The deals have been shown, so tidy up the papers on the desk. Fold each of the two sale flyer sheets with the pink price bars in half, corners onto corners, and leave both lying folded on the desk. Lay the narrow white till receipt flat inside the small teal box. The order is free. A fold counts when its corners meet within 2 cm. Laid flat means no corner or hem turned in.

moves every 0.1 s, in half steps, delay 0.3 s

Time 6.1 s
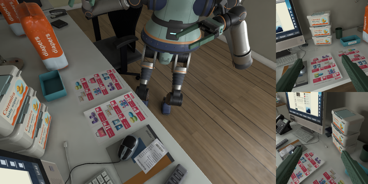C550 R447558407488542410403516520080e431594489 L545576381411529464465507593080e640616404

hold
Re500504492
Re500508480
Re500512472
Re502512467
Re503512466
Re503512466
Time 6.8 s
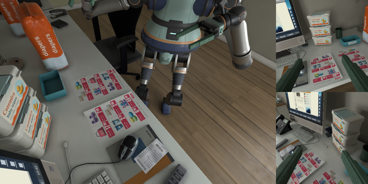C550 R447558407488542410403516520080e431595487 L545576381411529464465507593080e640616404

Re503512463
R504510493504498501500
R513534476511492506500
R521558459517486509500e503502517
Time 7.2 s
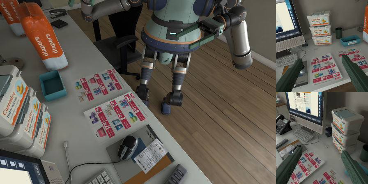C550 R447558407488542410403516520080e431597479 L545576381411529464465507593080e640616404

R529576446524480510500e498496518
R531584441528478511500
R531586438527478513500
R531584441525478511500e487464496
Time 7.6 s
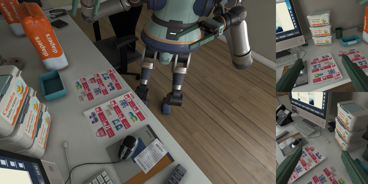C550 R449565402492549413402511516080e432599478 L545576381411529464465507593080e640616404

R529578444524478510500e489462480
R524574448524480510500e496486456
R527578448524480510500e509512429
R530582442525478511500e516522417
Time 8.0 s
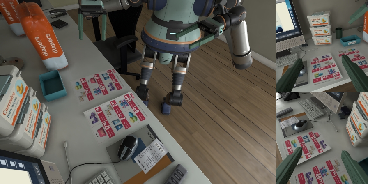C550 R457585388501567426400500498080e430592480 L545576381411529464465507593080e640617404

R531584441527478513500
R531584441527478513500
R531584441527478513500
R530584442527478513500
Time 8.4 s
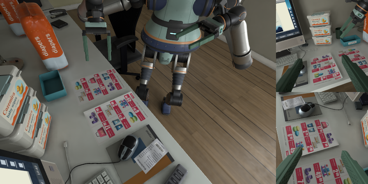C550 R462600377506579439401495484080e431593466 L544576381411529464465507593080e640616404

R530584442528478511500
R527582445528478511500
R523582452527480510500
R516578465527484510500
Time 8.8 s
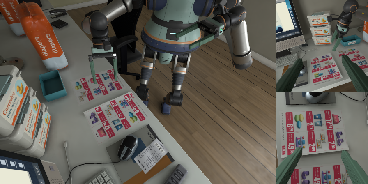C550 R470621363506592460407490464080e439598447 L545576381411529464465507593080e640616404

R506576483528490509500
R496574501528496506500
R491564511524500504500
R493552513520502503500
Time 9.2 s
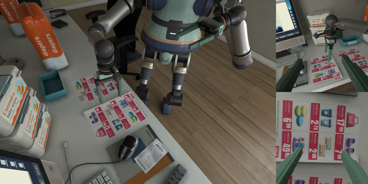C550 R474636354504598479414493450080e450599431 L545576381411529464465507593080e640616404

R497530508513502501500
R499510504
hold
hold
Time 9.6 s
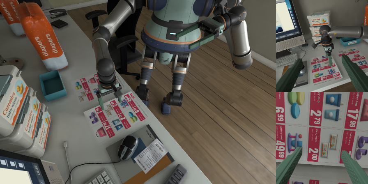C550 R473651356500600499414500448080e457600425 L545576381411529464465507593080e640616404

R493504513
R486508525
R486510531500498500500
R489510528
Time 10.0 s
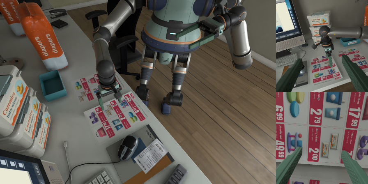C550 R473652356500600500414500448080e458600425 L545576381411529464465507593080e640617404

R493506518
R496502507
hold
hold
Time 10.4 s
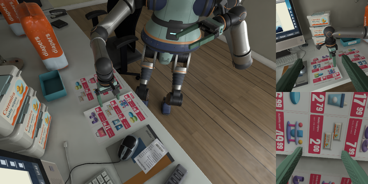C550 R470654362500600500415500448080e453602430 L545576381411529464465507593080e640617404

hold
R500504500
R501508501
R503510500
R501510499
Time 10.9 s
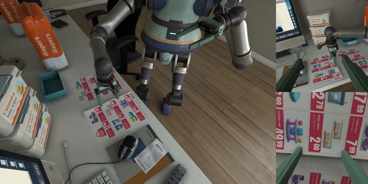C550 R470654362500600500415500448080e452602431 L545576381411529464465507593080e640617404

R500510500
R500510500
R500510500
R500510500
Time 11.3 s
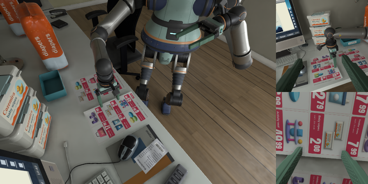C550 R470655362500600500415500448080e453603431 L545576381411529464465507593080e640617404

R499508501
R500508500
R500500500
hold
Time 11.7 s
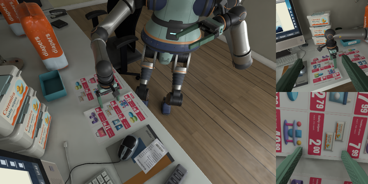C550 R470658362500600500415500448080e453603431 L545576381411529464465507593080e640617404

hold
hold
hold
hold
R500502500
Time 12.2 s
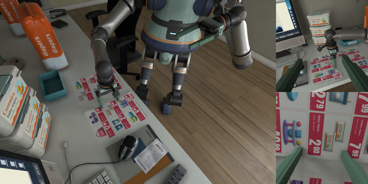C550 R470658362500600500415500448080e453603431 L545576381411529464465507593080e640617404

R500504500
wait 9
R500504500500498500493
hold
hold
R499504501500500500504
hold
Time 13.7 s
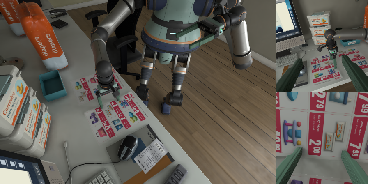C550 R470658362500600500415500447080e453603431 L545576381411529464465507593080e640617404

hold
R500504500
hold
R500504500500502500504
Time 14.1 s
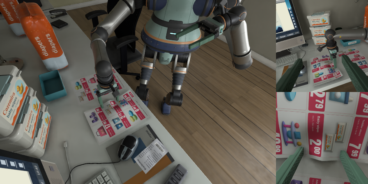C550 R470658362501600500415500447074e453603432 L545576381411529464465507593080e640617404

hold
hold
hold
hold
hold
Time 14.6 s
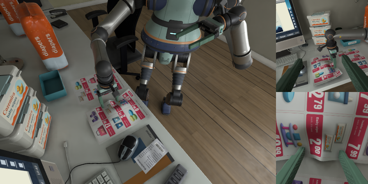C550 R470658362501600500415500448069e453604432 L545576381411529464465507593080e640617404

R500504500500500500504
hold
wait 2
R501504501501500501504
hold
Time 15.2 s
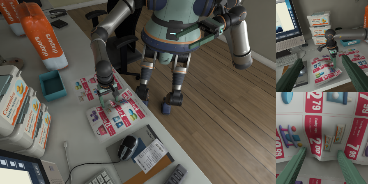C550 R470658362500600500415500448063e453604432 L545576381411529464465507593080e640617404

R500504500
hold
hold
R500504500500500500493
hold
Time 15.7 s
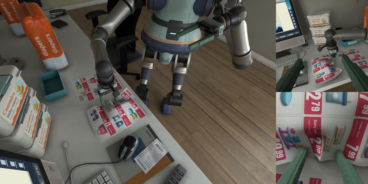C550 R470658362500600500415500448057e453603431 L545576381411529464465507593080e640617404

hold
hold
R499504501500500500493
hold
hold
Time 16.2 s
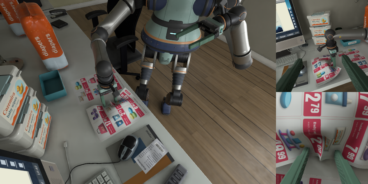C550 R470658362500600500415500447051e453603431 L545576381411529464465507593080e640617404

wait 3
R500504500500500500511
R500502500
R499500501500500500521
R499496501
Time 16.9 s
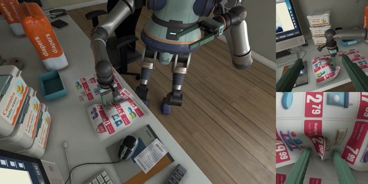C550 R470658362500600500415500447044e453603432 L545576381411529464465507593080e640617404

R500490500500500500516
R501484499
R503484494
R511486480
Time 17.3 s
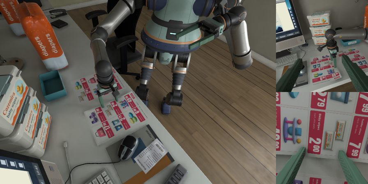C550 R470658363500600500415500447067e452603432 L545576381411529464465507593080e640617404

R523490463
R533496448
R537500441
R536500445
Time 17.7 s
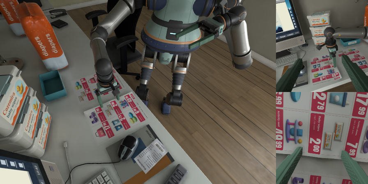C550 R471654361501600500415500447080e454602430 L544576381411529464465507593080e640616404

R527500456
R514500477
R504500493
hold
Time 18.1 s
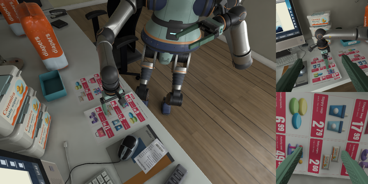C550 R479654349501600500415501447080e465598419 L545576381411529464465507593080e640616404

hold
hold
R499504499500502500500
R497508497
R499510496500504500500
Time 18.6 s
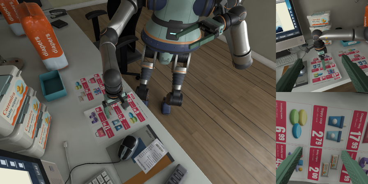C550 R481654346500600500415500447080e468597417 L545576381411529464465507593080e640616404

R500510497
R501510499
R500510500
R500510500
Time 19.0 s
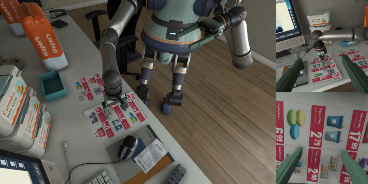C550 R480655346500600500414500449080e469597416 L545576381411529464465507593080e640617404

R500508500
R500508500
R499510501
R500500500
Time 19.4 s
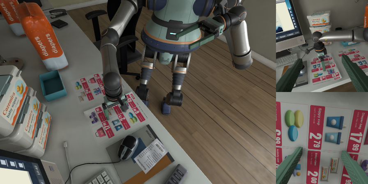C550 R480657345500600500414500449080e469597416 L545576381411529464465507593080e640617404

hold
hold
hold
hold
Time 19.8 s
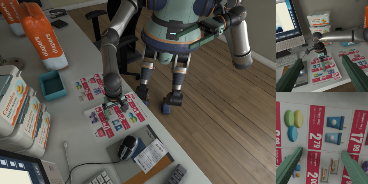C550 R480658345501600500414500449080e469597416 L545576381411529464465507593080e640617404

hold
R499502501
R499504501
hold
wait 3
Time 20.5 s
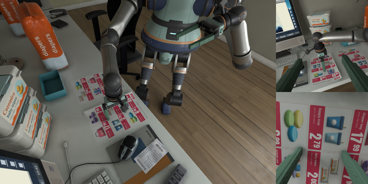C550 R480658345501600500414500449080e469597416 L545576381411529464465507593080e640616404

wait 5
R500504500501500501494
hold
hold
R497504500500500500500
R497504500500500500494
hold
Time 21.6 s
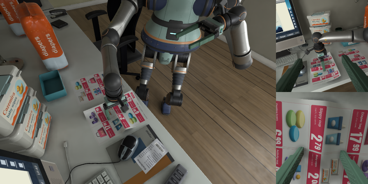C550 R480658345500600500414500449074e470597416 L545576381411529464465507593080e640617404

hold
hold
hold
hold
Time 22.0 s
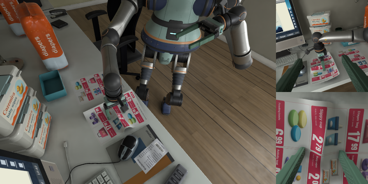C550 R480658345500600500414500449068e470597416 L545576381411529464465507593080e640617404

R499504501500500500504
hold
hold
hold
R500504500500500500504
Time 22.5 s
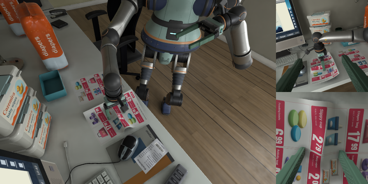C550 R480658345500600500414500449071e470597416 L545576381411529464465507593080e640617404

hold
R501504501500500500504
hold
hold
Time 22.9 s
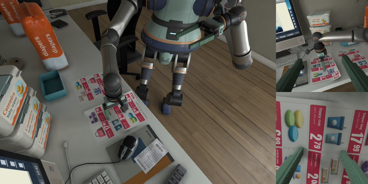C550 R480658345501600500414500449076e469597416 L545576381411529464465507593080e640617404

R500498500
R500492500
R500484500
R500478500
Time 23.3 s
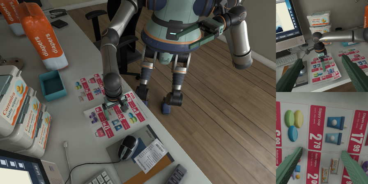C550 R480658345501600500414500449080e469597416 L545576381411529464465507593080e640617404

hold
hold
R500500500
hold
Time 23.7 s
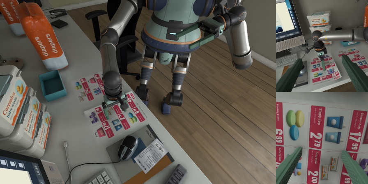C550 R480656346500600500414500449080e469596416 L545576381411529464465507593080e640617404

hold
R494500514
R486498528
R476498538
R474500542
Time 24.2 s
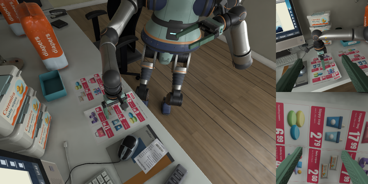C550 R480654345501600500414500449080e469596416 L545576381411529464465507593080e640616404

R474500545503500500500
R474498545
R477498539
R481498532
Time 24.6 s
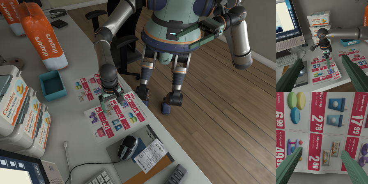C550 R475654354500600500414500449080e460599423 L545576381411529464465507593080e640617404

R490500518
hold
hold
hold
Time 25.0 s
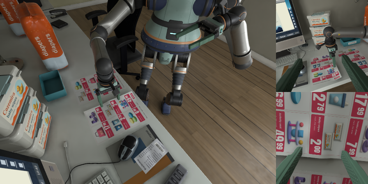C550 R471654362500600500414500449080e453601430 L545576381411529464465507593080e640617404

hold
R500506500
R500510500
R500512500
R500512500
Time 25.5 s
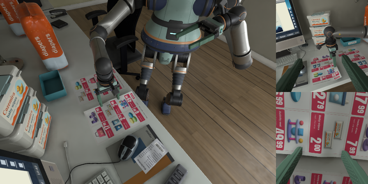C550 R471654362500600501414501449080e452601431 L545576381411529464465507593080e640617404

R500510500
R500510500499502501500
R500508500
R499508501
